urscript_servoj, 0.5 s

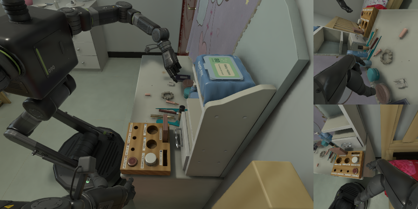R joints 103 77 -105 88 -52 66 -158, 446 -351 164, -41 67 -62, 87 7 -49, 96, tips 15 -12 123, 21 106 124, 4 106 125, -13 107 122, -28 104 102. L joints 86 63 -91 99 97 -35 -65, 560 251 110, 54 7 -84, -12 99 1, 55, tips 16 1 124, 15 -94 125, 6 -43 74, -10 -40 66, -21 -39 59. Torso joints 234. Base. Camera 608 -510 639, -14 69 -71, 98 20 0
servoj([1.8040, 1.3393, -1.8386, 1.5400, -0.9146, 1.1507, -2.7643]) # right
rq_move(0) # right
set_thumb([0.015, -0.012, 0.123]) # right
set_index([0.021, 0.106, 0.124]) # right
set_middle([0.004, 0.106, 0.125]) # right
set_ring([-0.013, 0.107, 0.122]) # right
set_little([-0.028, 0.104, 0.102]) # right
servoj([1.4938, 1.0939, -1.5800, 1.7278, 1.6956, -0.6160, -1.1390]) # left
rq_move(108) # left
set_thumb([0.016, 0.001, 0.124]) # left
set_index([0.015, -0.094, 0.125]) # left
set_middle([0.006, -0.043, 0.074]) # left
set_ring([-0.010, -0.040, 0.066]) # left
set_little([-0.021, -0.039, 0.059]) # left
set_torso([0.234])
set_base([0.000, 0.000, 0.0000])

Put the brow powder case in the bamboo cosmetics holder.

servoj([1.3449, 1.1182, -1.4807, 1.3571, 2.1356, -0.7845, -1.7278]) # left
set_thumb([0.015, 0.001, 0.124]) # left
set_middle([0.006, -0.043, 0.075]) # left
set_base([0.000, 0.000, -0.0004])
